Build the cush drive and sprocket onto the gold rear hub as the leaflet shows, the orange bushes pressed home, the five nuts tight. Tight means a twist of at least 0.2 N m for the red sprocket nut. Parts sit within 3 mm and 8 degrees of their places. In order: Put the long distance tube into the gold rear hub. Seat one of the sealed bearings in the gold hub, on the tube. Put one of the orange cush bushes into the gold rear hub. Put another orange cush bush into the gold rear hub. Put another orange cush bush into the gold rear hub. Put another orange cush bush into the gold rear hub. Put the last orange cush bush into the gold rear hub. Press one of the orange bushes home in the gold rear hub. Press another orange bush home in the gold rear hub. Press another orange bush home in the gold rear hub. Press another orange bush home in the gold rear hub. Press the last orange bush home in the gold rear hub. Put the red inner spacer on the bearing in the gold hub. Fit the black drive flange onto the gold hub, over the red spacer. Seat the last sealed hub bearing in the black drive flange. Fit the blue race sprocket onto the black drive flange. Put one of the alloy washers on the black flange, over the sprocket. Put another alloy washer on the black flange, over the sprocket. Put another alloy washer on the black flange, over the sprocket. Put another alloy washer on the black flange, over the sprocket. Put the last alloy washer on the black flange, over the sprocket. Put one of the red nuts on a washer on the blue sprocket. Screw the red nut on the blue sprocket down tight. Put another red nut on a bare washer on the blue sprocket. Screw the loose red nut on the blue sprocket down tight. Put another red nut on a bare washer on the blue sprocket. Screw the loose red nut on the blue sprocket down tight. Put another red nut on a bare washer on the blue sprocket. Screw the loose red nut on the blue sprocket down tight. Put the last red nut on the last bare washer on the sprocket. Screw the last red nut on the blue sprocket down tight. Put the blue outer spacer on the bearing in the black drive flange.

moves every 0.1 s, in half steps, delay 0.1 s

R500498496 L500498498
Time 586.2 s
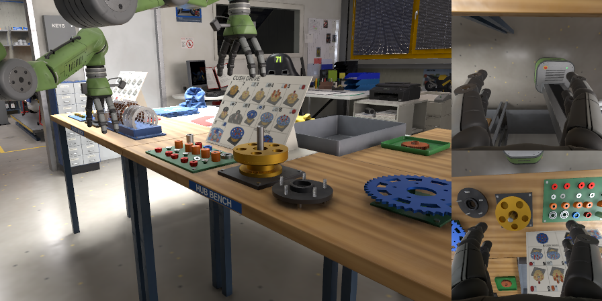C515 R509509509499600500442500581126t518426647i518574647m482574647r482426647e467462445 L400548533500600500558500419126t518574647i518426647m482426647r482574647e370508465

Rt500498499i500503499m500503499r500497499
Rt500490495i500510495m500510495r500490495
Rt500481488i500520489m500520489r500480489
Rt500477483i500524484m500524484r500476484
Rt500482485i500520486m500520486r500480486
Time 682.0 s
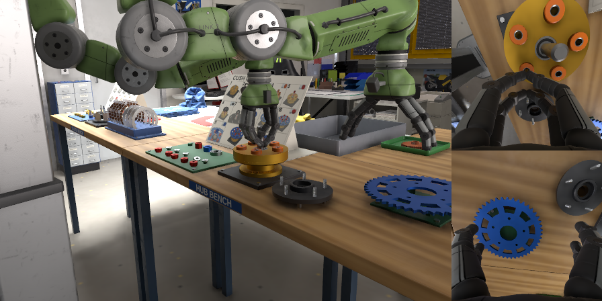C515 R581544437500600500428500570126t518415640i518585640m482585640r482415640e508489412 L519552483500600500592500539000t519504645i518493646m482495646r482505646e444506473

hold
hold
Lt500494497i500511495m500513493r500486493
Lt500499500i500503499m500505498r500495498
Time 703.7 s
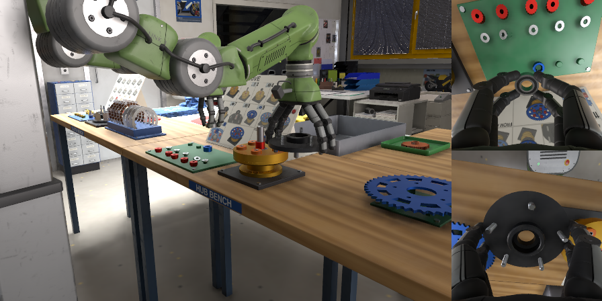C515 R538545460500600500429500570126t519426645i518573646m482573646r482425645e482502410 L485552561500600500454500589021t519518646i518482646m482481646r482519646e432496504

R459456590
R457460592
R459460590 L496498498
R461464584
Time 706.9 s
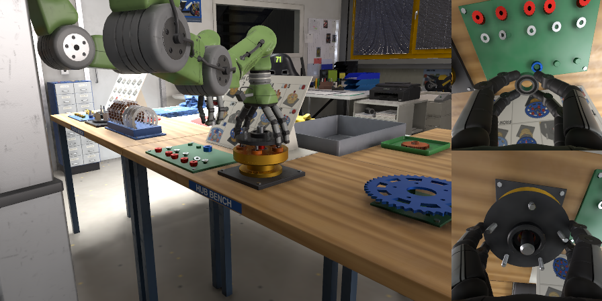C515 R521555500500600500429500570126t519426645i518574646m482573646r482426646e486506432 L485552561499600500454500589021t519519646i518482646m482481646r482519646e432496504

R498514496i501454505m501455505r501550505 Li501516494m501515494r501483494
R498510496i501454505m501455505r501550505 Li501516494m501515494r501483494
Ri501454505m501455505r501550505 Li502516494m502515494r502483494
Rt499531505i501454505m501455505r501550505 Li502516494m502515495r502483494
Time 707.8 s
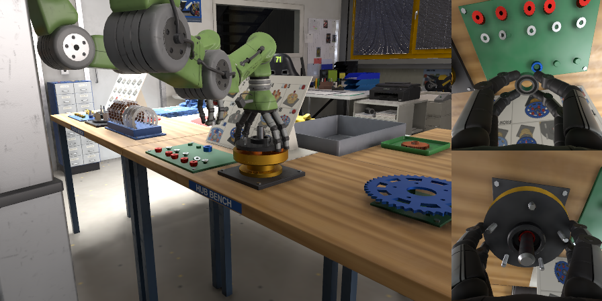C515 R521558500500600500429500571126t519425645i518575646m482575646r482425646e486507432 L484551561500600500454500589021t519519646i518482646m482481646r482519646e432496504

Rt500498500i500501500m500501500r500499500 Li502516494m502515494r502483494
Ri500501500r500499500 Li502516494m502515495r502483494
Rt500498500i500501499m500501499r500499499 Li502516494m502515495r502483494
Rt500493496i500506496m500507496r500493496 Li502516494m502515495r502483494
Rt500490494i500509494m500511492r500491494 Li502516494m502515494r502483494
Rt500493495i500507495m500509494r500493495 Li502516494m502515494r502483494
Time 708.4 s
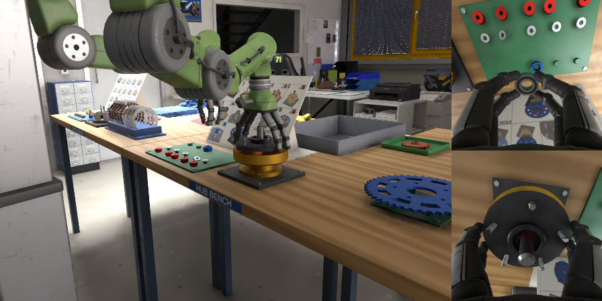C515 R521559500500600500429500570126t519419643i518580643m482580643r482420643e486507432 L485552561499600500454500589021t519519646i518482646m482481646r482519646e433496504

Rt500498498i500503498m500503498r500497498 Li502516494m502515494r502483494
Li502516494m502515494r502483494
Li502516494m502515494r502483494
R498486498 Li502516494m502515494r502483494
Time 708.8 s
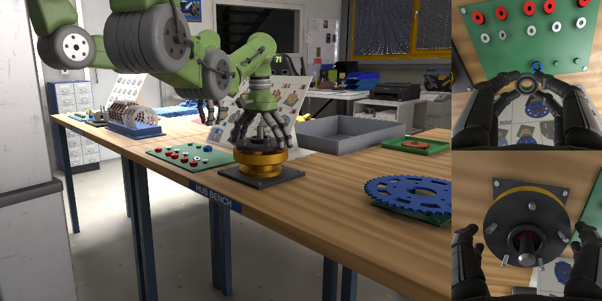C515 R521559500500600500429500570126t519415640i518585640m482585640r482415640e486507432 L484552561499600500454500589021t519519646i518482646m482482646r482519646e432496504

R498466498 Li502516494m502515494r502483494
R500444496t500502501i500498501m500498501r500502501 Li502516494m502515494r502483494
R504426492t500508504i500489505m500488505r500513505 Li502516494m502515495r502483494
R520426482t500503502i500498501m500497501r500504502 L504494488i502516494m502515495r502483494
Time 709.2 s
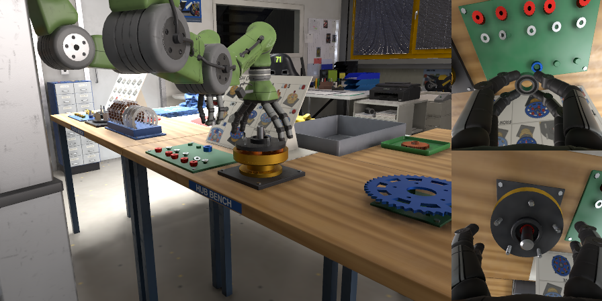C515 R522548499500600500429500570126t519417641i518582641m482582641r482418641e486502432 L485552561499600500454500589021t519519646i518482646m482482646r482519646e433496504

R544444464500502500500t500503502i500494503m500494503r500507503 L514490472i502516494m502515494r502483494
R564466447t500513505i500479507m500479507r500521507 L528484452i502516494m502515494r502483494
R577486437498504500500t500499500i500501500m500503500r500498500e526480480 L543478430i502516494m502515494r502483494
R583496433498506500500t500497499m500505498 L551476418i502516494m502515494r502483494
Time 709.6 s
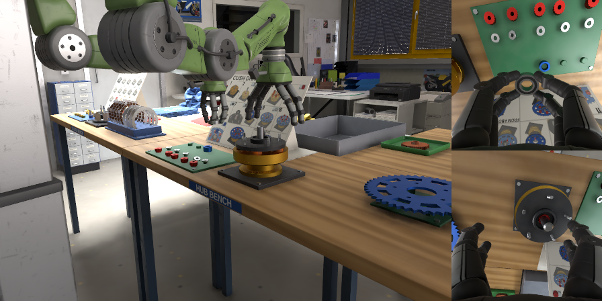C515 R534540490500600500430500572126t519427645i518569647m482569647r482432647e491497429 L490549552500600500454500589021t519519646i518482646m482482646r482519646e434495499

R585498431500506500500 L551476412i502516494m502515494r502483494
R583502433500504500500m500505498 L549478414498500500500i502516494m502515494r502483494
R583498435500504498500 L551474416i502516494m502515494r502483494
R581500435498504498500 L549476416i502516494m502515494r502483494
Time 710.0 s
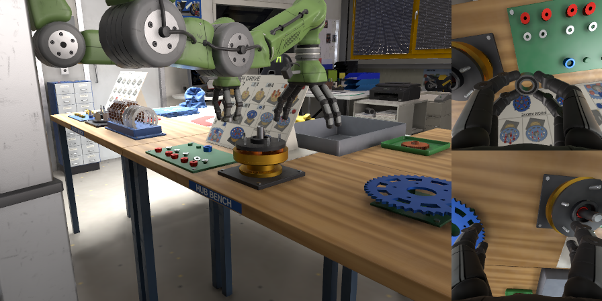C515 R553540475500600501433499574126t519419643i518580643m482581643r482420643e498496424 L502544533500600500454499589021t519519646i518482646m482482646r482519646e437491492

R581500435498504498500 L549476416i502516494m502515494r502483494
R581498435500506498500 L549476418i502516494m502515494r502483494
R583498433500506498500 L547482420i502516494m502515495r502483494
R581504433500504500500 L541488428i502516494m502515495r502483494e526494478
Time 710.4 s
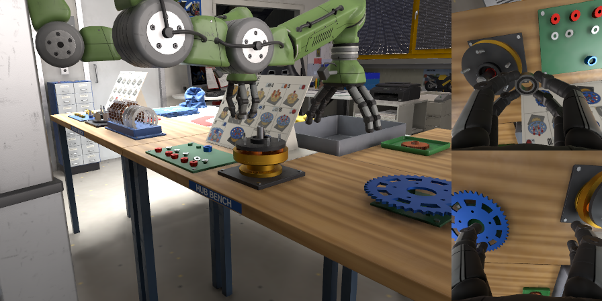C515 R571540461500600500436500577126t519419643i518580643m482581643r482420643e507494421 L512539515499600500454499589021t519519646i518482646m482482646r482519646e442488485

R581512435500504498500e554490488 L535494436i502516494m502515494r502483494
R577524439500504498500e550490488 L530500448t499490497i502516494m502515494r502483494
R572536443500504498500 L524500458i502516494m502515494r502483494
R566552447498504498500 L516504468i502516494m502515494r502483494
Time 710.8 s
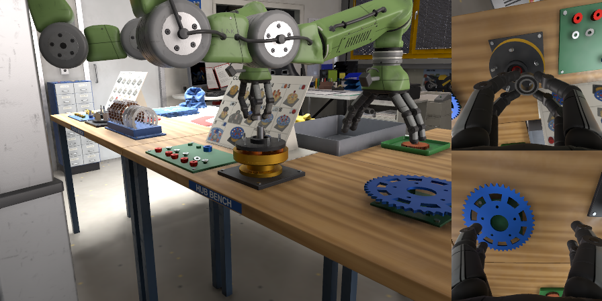C515 R589546447499600500438499578126t519419643i518580643m482581643r482420643e518493418 L520539503499600500454500589021t519519646i518482646m482482646r482519646e446487481

R558562453500504498500 L510504478i502516493m502515494r502483494
R548564462500504496500 L504502486i502516494m502515494r502483494
R540554468 L500500494i502516494m502515494r502483494
R530540476500502498500 Li502516494m502515494r502483494
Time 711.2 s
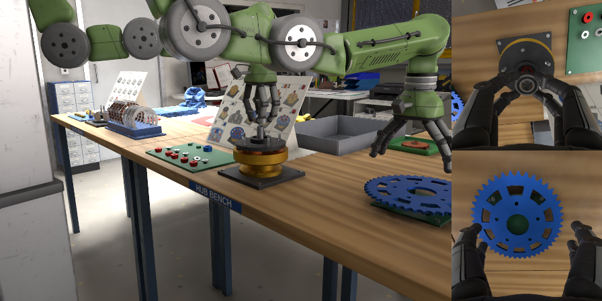C515 R601559438499600500440500580126t519419643i518580643m482581643r482420643e526495416 L522540500499600500454500589021t519519646i518482646m482482646r482519646e447487480

R518528484500502498500 Li502516494m502515494r502483494
R508516492 Lt499490496i502516494m502514495r502483494
R500506498 Li502516494m502514495r502483494
R498500500 Li502516494m502514495r502483494
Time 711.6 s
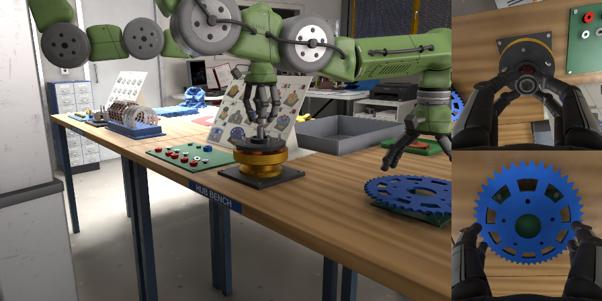C515 R604563435500600500441500580126t519419643i518580643m482581643r482420643e529495415 L522540500499600500454500589021t519519646i518482646m482482646r482519646e447487480

Li503516494m502515494r503483494
Li503516494m503515494r503483494
Li503516494m503515494r503483494
Li503515494m503515494r503483494
Li503515494m503514495r503483494
R496496500 Li503516494m503514495r503483494
R494494502 L494498502i503516494m503515494r503483494
Li503516494m503515494r503483494
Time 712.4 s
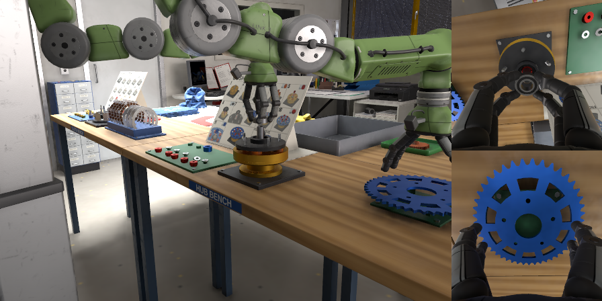C515 R604563436500600500441500580126t519419643i518580643m482581643r482420643e529495415 L522540500499600500454500589021t519519646i518482646m482482646r482519646e447487480

Li503515494m503515494r503483493
Li503515494m503514495r503483494
Li503515494m503514495r503483494
R496500500 Li503516494m503515494r503483494
R494510500 L496506498i503516494m503515494r503483494
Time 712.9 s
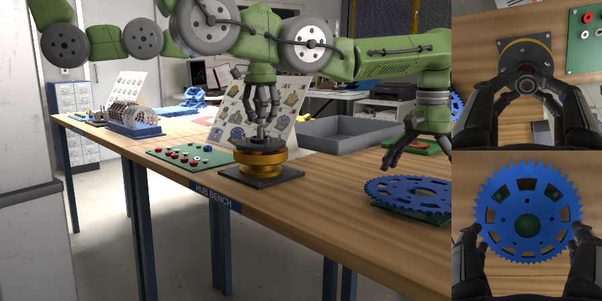C515 R604563436500600500441500580126t519419643i518580643m482581643r482420643e529495415 L521540500499600500454500589021t519519646i518482646m482482646r482519646e447487480

R494524500 L496518496i503516494m503515494r503483494
R496536500 L496532498i503516494m503515495r503483494
R498542500 L496538500i503515494m503515495r503483494
R498536500 L496536500i503515494m503515494r503483494
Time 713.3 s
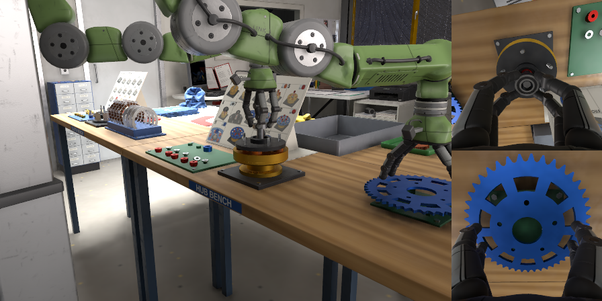C515 R603571436500600500441500580126t519419643i518580643m482581643r482420643e529497415 L521547500499600500454500589021t519519646i518482646m482482646r482519646e447490480

R496524500 L496526500i503516494m503515494r503483494
R496510500 L496514500i503516494m503515494r503483494
Li503516494m503515494r503483494
Li503516494m503515494r503483494
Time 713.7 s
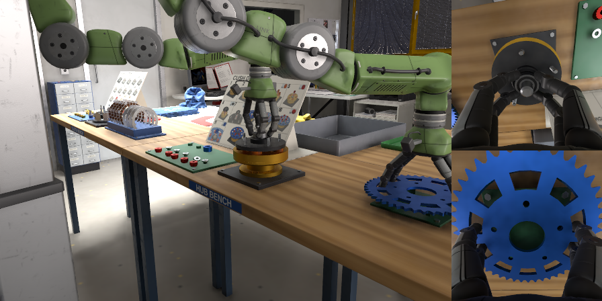C515 R603575436500600500441500580126t519419643i518580643m482581643r482420643e530498415 L521551500499600500454500589021t519519646i518482646m482482646r482519646e447492480

Rt500504502i500499501m500496502r500503502 Lt499492497i502513496m502512496r502486495
Rt500509504i500493504m500490504r500509504 Lt500497499i501505499m501505499r501495499
R496498500t500513503i500489503m500486503r500513503 Lt500501500i500499500m500499500r500501500
Rt500509502i500488503m500499500r500513502 Lt500501500m500499500r500501500
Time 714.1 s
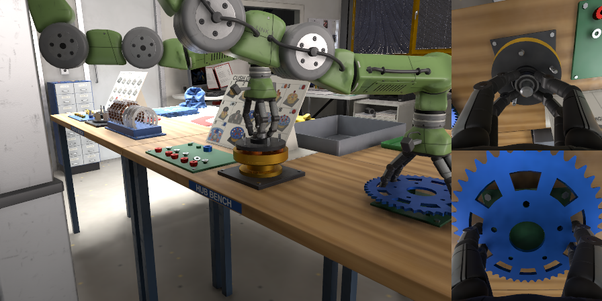C515 R603575436500600500441500580126t519425645i518577645m482577645r482424645e530498415 L521550500500600500454500589023t519520646i518481647m482480646r482520647e447492480

Rt500505502i500487505m500486505r500514505 Lt500502500i500498500m500499500r500502500
Rt500517505i500468508m500467508r500532508 L496498498t500502500i500498500m500498500r500502500
Rt500529506i500449507m500446507r500549506 Lt500505500i500494500m500495500r500505500
Ri500451506m500450506r500550506 Lt500505500i500494500m500494500r500505500
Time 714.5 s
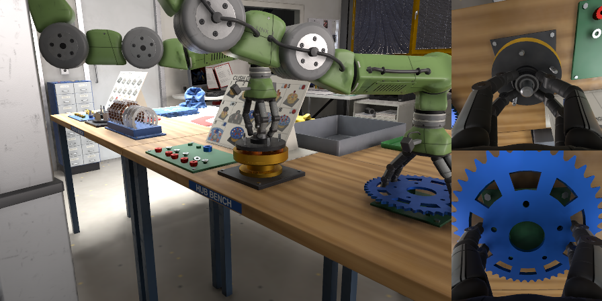C515 R603574436500600500441500580126t519426645i518575645m482575645r482426645e530498415 L521550500500600500454500589029t519523646i518478647m482478647r482523647e447492480

Ri500452506
Ri500453506 Li500498500m500498500
Rt499530506
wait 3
L498486502
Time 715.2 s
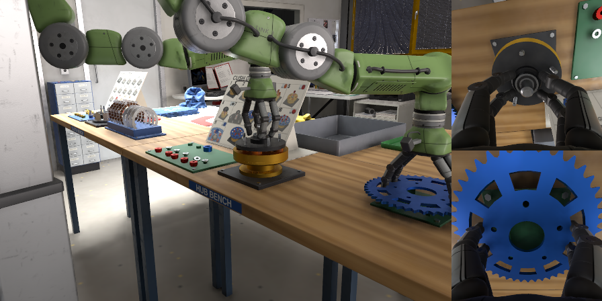C515 R603574436500600500441500580126t519426645i518575645m482575645r482426646e530498415 L521550500500600500454500589037t519527646i518474647m482473647r482527647e447492480

L498474502t500497500i500503500m500503500r500496500
L498480500t500492500i500509500m500508500r500491500
Lt500488500i500512500m500512500r500487500
Lt500488500i500512500m500512500r500488500
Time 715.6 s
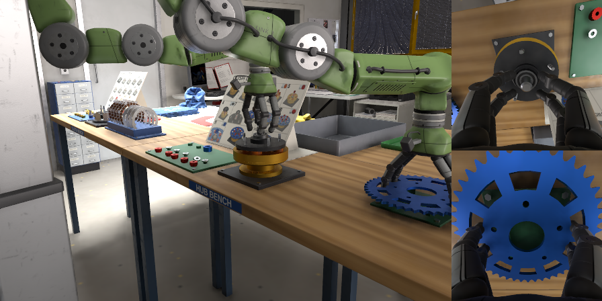C515 R603574436500600500441500580126t519426645i518575645m482575645r482426646e530498415 L521547500500600500454500589028t519522647i518478647m482478647r482522647e447491480

Lt500497499i500506498m500505498r500494498
Lt500499500i500502500m500502500r500497500
Lt500499500i500503499m500502499r500497499
Lt500493498i500508497m500509497r500491497
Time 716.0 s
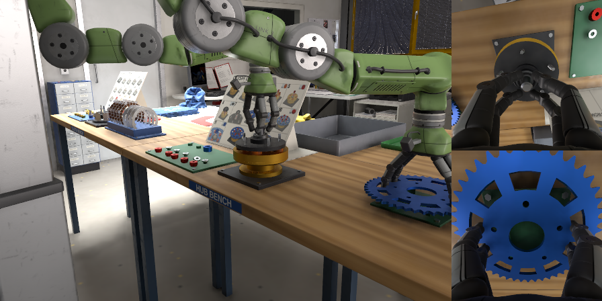C515 R603574436500600500441501580126t519426645i518575645m482575645r482426646e530498415 L521547500499600500454500589013t519515646i518486646m482485646r482513646e447491480

Lt500497500i500502500m500502500r500499500
Lt500497499i500504499m500504499r500495499
Lt500502501i500497502m500497502r500504502
L496508500
